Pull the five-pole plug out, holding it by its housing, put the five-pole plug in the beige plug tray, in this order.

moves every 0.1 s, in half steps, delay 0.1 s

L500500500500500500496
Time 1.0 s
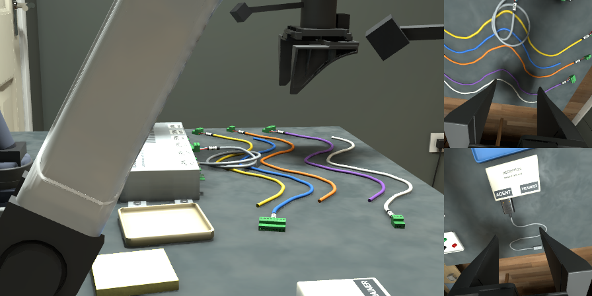C514 R549539356501600500487500599075 L529539504500600500487500599075

L490504496500500502500
L474510489498500508489
L449520480498500514500
L427532471499500520489
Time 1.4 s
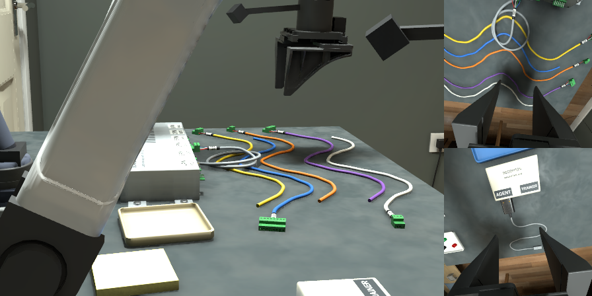C514 R549539356501600500487500599075 L526540503497600499487500599060

L407538465497500524500
L397542464497500528491
L397542464497500528500
L399542464497500528496
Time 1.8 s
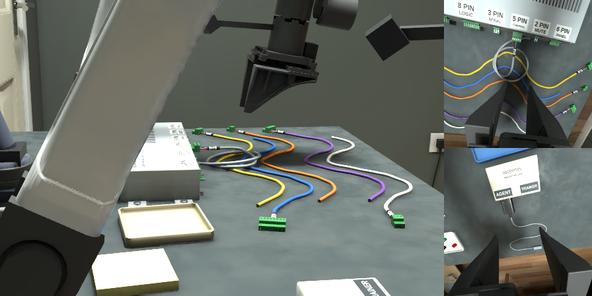C514 R549539356501600500487500599075 L508547496481598498487500599040

L415536467497500524500
L435526474497500516500
L461516485498500510500
L482506493
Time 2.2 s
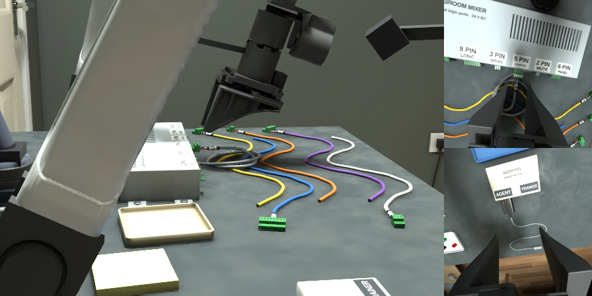C514 R549539356501600500487500599075 L494553491467594496487500599036

hold
hold
L500504500
L500516500500498500500
L502528500500496498500
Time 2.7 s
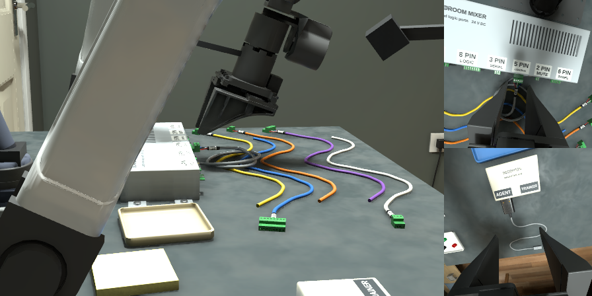C514 R549539356501600500487500599075 L492554491466594496487499599036

L502534500
L500534500498496500500
L500532500
L498530500500498500500
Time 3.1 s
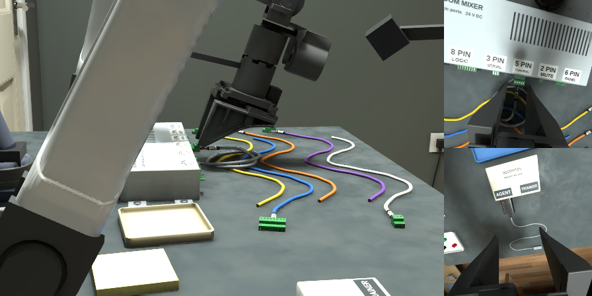C514 R549539356501600500487500599075 L492559491466594495486500599036

hold
hold
L500504498
hold
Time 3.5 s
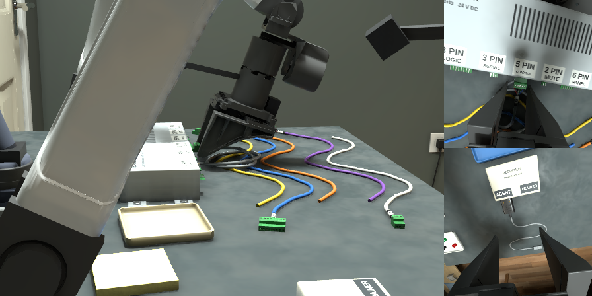C514 R549539356501600500487500599075 L492563491466594495485500599036

L500502500500500500464
hold
hold
hold
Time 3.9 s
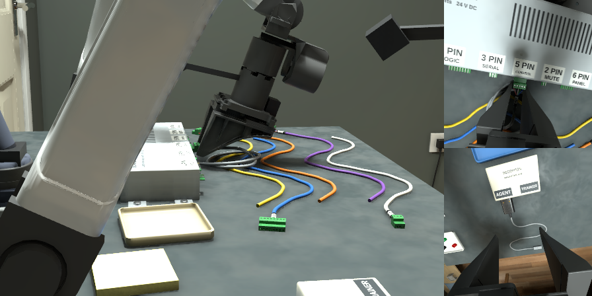C514 R549539356501600500487500599075 L492563491466594496485499599020

L504500498
L512502500500498496500
L524502501500498490500
L534504501500498486500
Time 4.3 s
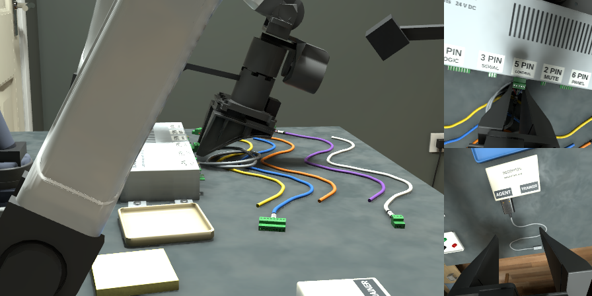C514 R549539356501600500487500599075 L492563491466594496485499599019

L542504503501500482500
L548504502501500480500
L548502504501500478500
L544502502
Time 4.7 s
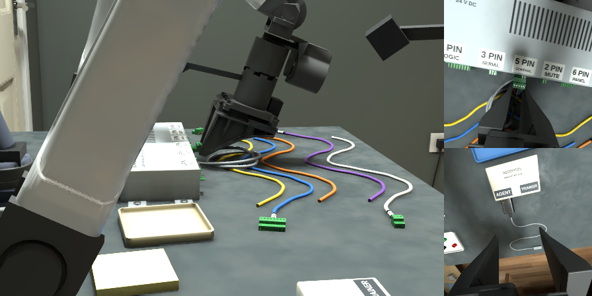C514 R549539356501600500487500599075 L495563492469595496485499599019

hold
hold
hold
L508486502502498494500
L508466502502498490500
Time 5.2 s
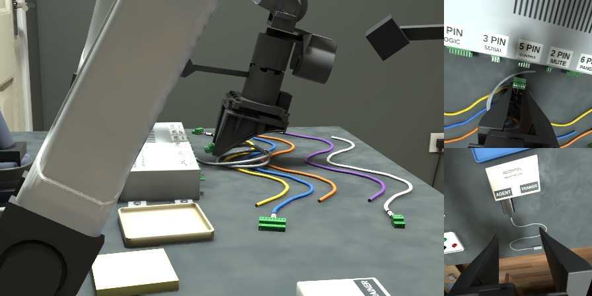C514 R549539356501600500487500599075 L499563492475597496485500599019

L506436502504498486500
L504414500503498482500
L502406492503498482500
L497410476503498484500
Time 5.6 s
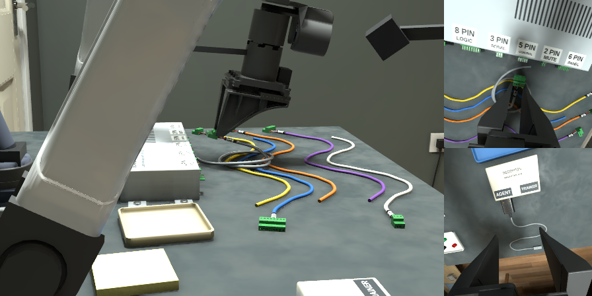C514 R549539356501600500487500599075 L500553492483599497484500599020

L494424454504498486500
L492440432502496490500
L491460410502496494500
L490472394502496498500
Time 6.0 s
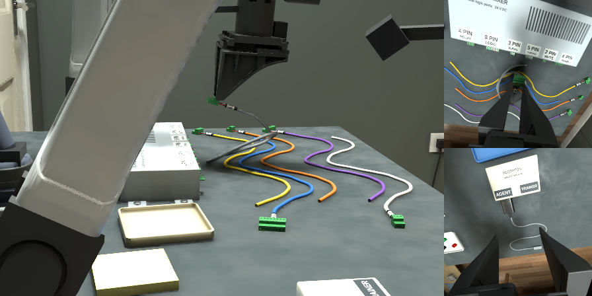C514 R549539356501600500487500599075 L500539484493600498483500598019

L490478386500496498500
L490482386500494500500
L486486388500494500500
L480492389500494500500
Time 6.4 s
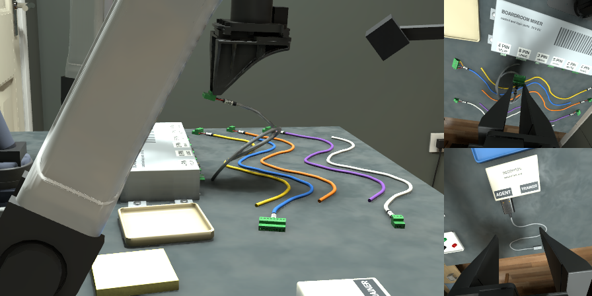C514 R549539356501600500487500599075 L498534464495600498480500598019

L468496389500494502500
L454502394500494504500
L442506396500494504500
L436510400500494504500
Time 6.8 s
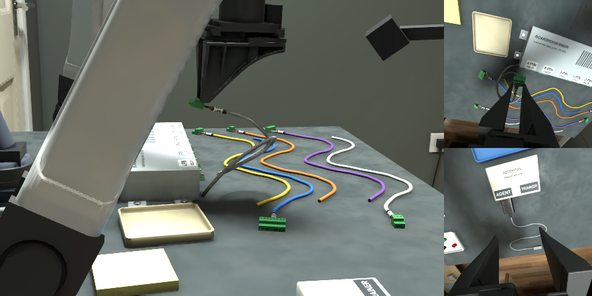C514 R549539356501600500487500599075 L493533443494600498476501597019

L435514406500494504500
L441514418500494502500
L452512438500496502500
L466508457500496502500
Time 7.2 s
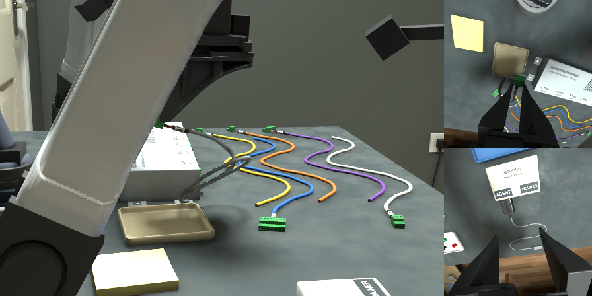C514 R549539356501600500487500599075 L482536425493600498472500596019

L481506477
hold
hold
L500500498
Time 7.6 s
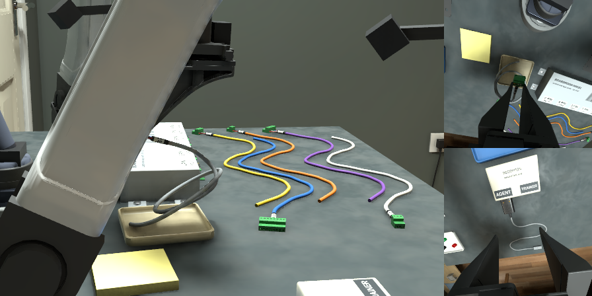C514 R549539356501600500487500599075 L477537420492600498471500596019

hold
hold
hold
hold
